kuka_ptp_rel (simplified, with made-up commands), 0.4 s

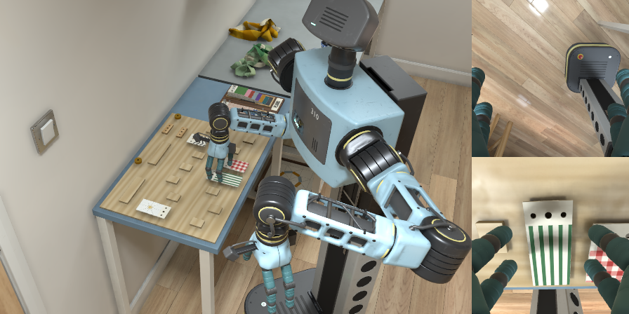R joints -29 -4 15 134 4 -105 117, 254 -299 53, -1 0 -100, -66 -75 1, 67, tips 18 -41 131, 19 41 131, -19 42 131, -19 -41 131. L joints 151 79 -131 113 107 -105 122, 385 371 396, 0 0 -100, 0 -100 0, 112, tips 19 66 131, 19 -66 131, -19 -66 131, -19 66 131. Torso joints 789. Base. Camera 676 936 1288, -27 -69 -67, -94 35 2

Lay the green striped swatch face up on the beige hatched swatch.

R: PTP_REL {A1 -0.02, A2 -0.07, A3 -0.22, A4 -0.38, A5 -0.19, A6 0.39, A7 0.09}
R: GRIP(54.4)
R: SET_thumb({thumb_x 0.0, thumb_y 4.0, thumb_z -0.3})
R: SET_index({index_x 0.0, index_y -6.0, index_z 0.2})
R: SET_middle({middle_x 0.0, middle_y -5.8, middle_z 0.0})
R: SET_ring({ring_x 0.0, ring_y 6.0, ring_z 0.2})
L: PTP_REL {A1 -0.09, A2 -0.13, A3 -0.04, A4 -0.16, A5 0.02, A6 0.10, A7 -0.08}
